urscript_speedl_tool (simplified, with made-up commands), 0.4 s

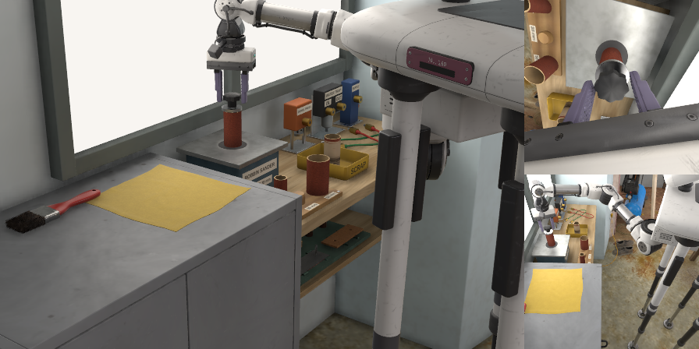R -73 567 1923, 0 100 0, -98 0 19, 50. Base. Camera 815, 0 37 93, 100 0 0

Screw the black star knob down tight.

speedl(in_tool([0.000, -0.001, 0.001, 0.00, 0.00, -2.06]), a=5)
rq_move(140)
set_base([0.000, 0.000, 0.000])
